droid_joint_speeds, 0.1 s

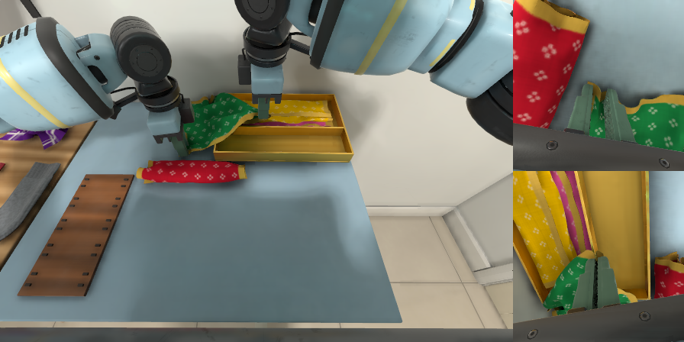R joints 133 11 -85 78 87 -93 -25, 598 -13 87, 14 1 -99, -99 -3 -14, 2. L joints 122 35 -82 95 86 -94 -20, 565 166 13, 0 -1 -100, 98 17 0, 15. Torso joints 224. Base. Head 0 54. Camera 241 0 372, 58 0 -81, 0 -100 0

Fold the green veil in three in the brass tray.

[0.00, 0.00, 0.00, 0.00, 0.00, 0.00, 0.00, 0.99, 0.00, 0.00, 0.00, -0.01, 0.00, 0.00, -0.01, 0.86, 0.000, 0.000, 0.000, 0.00, 0.00, 0.00]
